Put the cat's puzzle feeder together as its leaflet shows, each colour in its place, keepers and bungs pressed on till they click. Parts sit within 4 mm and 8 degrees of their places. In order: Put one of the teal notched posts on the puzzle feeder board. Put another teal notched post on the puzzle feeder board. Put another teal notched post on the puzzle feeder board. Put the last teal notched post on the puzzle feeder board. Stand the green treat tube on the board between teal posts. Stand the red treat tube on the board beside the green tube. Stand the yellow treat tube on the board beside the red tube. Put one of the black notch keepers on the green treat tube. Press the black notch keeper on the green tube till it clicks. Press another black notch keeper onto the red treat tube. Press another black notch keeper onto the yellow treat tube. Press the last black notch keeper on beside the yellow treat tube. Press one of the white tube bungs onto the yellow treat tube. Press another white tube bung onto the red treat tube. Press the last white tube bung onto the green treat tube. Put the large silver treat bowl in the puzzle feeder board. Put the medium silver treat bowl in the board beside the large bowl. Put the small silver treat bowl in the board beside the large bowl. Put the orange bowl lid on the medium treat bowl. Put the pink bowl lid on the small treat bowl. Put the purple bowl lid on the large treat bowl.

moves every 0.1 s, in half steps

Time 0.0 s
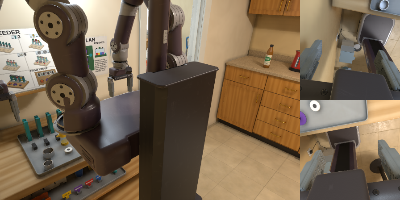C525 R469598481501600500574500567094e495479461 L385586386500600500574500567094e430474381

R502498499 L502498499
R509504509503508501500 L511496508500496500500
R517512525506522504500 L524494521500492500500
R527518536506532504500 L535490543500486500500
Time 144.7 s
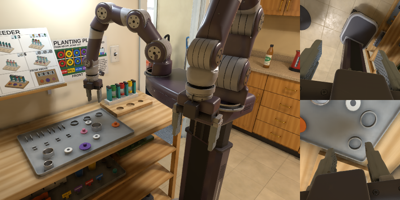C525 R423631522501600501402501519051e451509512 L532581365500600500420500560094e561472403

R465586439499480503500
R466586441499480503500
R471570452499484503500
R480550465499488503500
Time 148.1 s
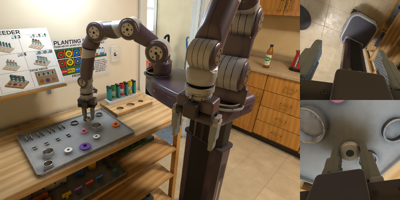C525 R417649511500600501400500508033e442527505 L532581365500600500420500560094e561472403

R530414547499518498500
R532410551499520498500
R535410552499520498500
R535414556500520500500
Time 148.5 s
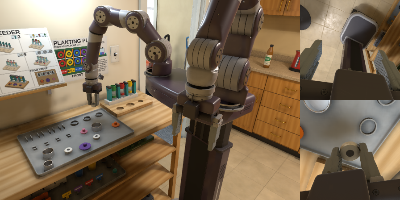C525 R423633521499600500402499520033e451510512 L532581365500600500420500560094e561472403

R541422564501522497500
R545434572501522497500
R549450581501522497500
R553466588499522498500
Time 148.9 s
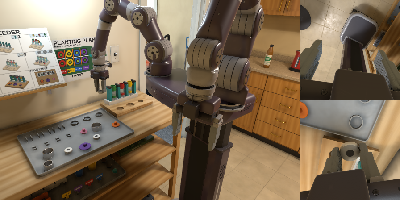C525 R432617537499600500407499537034e462499519 L532581365500600500420500560094e561472403

R556482590499520498500
R558492594502520499500
R558498594502520499500
R558498594502520499500
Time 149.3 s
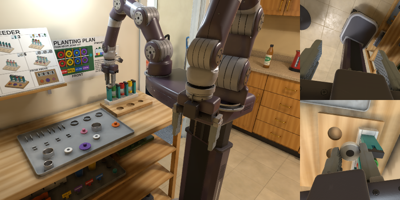C525 R443615556499600499413500550034e470499530 L532581365500600500420500560094e561472403

R557498592502520499500
R557498592504520498500
R557500592502520499500
R557498592502520499500
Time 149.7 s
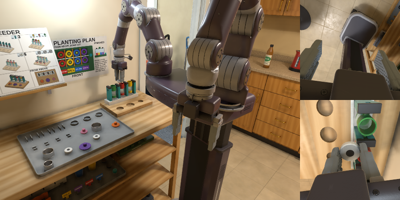C525 R455615576500600499421500562034e478502541 L532581365500600500420500560094e561472403

R555498593502520499500
R554498589502520499500
R546498573502516499500
R535498552502512499500
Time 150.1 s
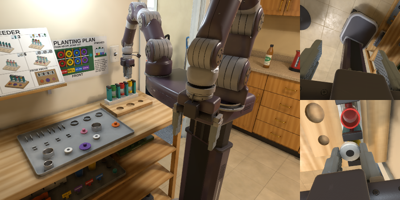C525 R465615594500600499430500572034e485508550 L532581365500600500420500560094e561472403

R518498527
R506498508
hold
hold
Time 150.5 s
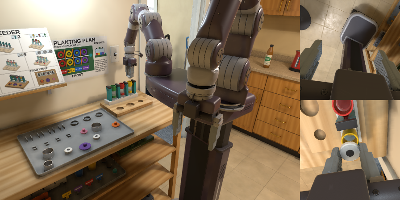C525 R468615598500600500432500574034e487509551 L532581365500600500420500560094e561472403

hold
hold
R498498496
hold
hold
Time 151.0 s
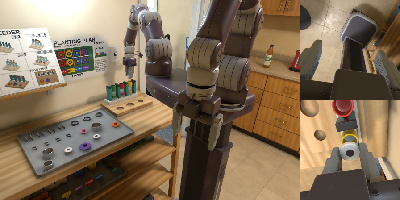C525 R468615597500600500432500574034e486509551 L532581365500600500420500560094e561472403

hold
R501514497
R501528497501500497500
R499532498
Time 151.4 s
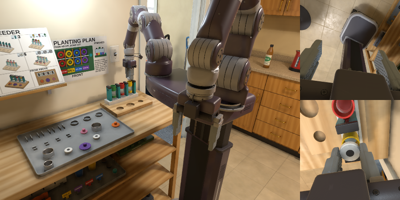C525 R468619597501600500432501574034e486512552 L532581365500600500420500560094e561472403

R499526498
R501520497
R501516497
R501508497
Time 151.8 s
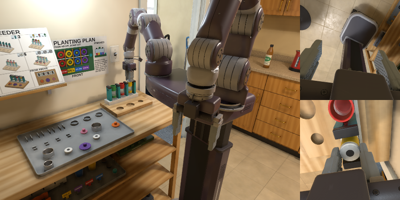C525 R467623597501600500432500574034e485515553 L532581365500600500420500560094e561472403

hold
hold
hold
R503500496
